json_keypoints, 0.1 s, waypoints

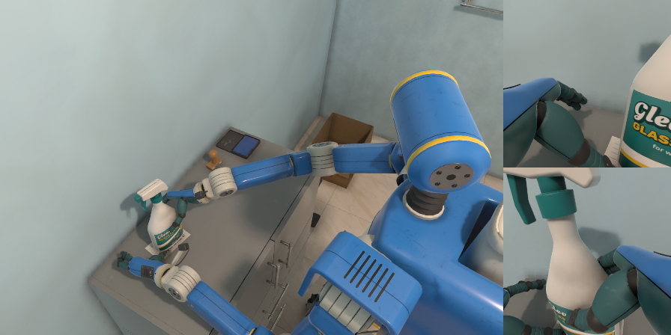R 651 229 896, -1 76 -65, 100 0 -2, 49, tips 16 16 124, 21 80 125, 4 81 125. L 658 330 827, 66 -40 -64, -66 -72 -23, 96, tips 16 12 123, 21 -106 124, 4 -106 125. Base. Camera 31 590 1870, 42 -53 -74, -78 -62 0
{"right": {"points": [652.1, 137.9, 973.4, 616.1, 229.5, 896.5, 685.4, 229.4, 895.2], "thumb": [15.7, 16.1, 124.5], "index": [20.7, 80.3, 125.3], "middle": [3.8, 80.6, 125.5]}, "left": {"points": [579.0, 377.3, 903.9, 619.5, 288.0, 813.6, 695.9, 371.1, 840.1], "thumb": [16.3, 12.1, 123.0], "index": [21.2, -105.7, 124.2], "middle": [4.1, -106.2, 125.3]}, "base": [0.0, 0.0, 0.000]}

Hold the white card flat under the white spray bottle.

{"right": {"points": [651.7, 137.6, 971.7, 622.3, 229.2, 894.7, 678.2, 229.1, 893.5], "thumb": [16.0, 21.5, 123.4], "index": [20.8, 76.8, 124.8], "middle": [3.9, 78.6, 125.0]}, "left": {"points": [578.8, 377.8, 902.5, 619.4, 289.1, 811.6, 695.8, 372.1, 838.8], "thumb": [11.7, 11.2, 122.9], "middle": [4.1, -106.1, 125.3]}, "base": [0.1, 0.1, 0.000]}
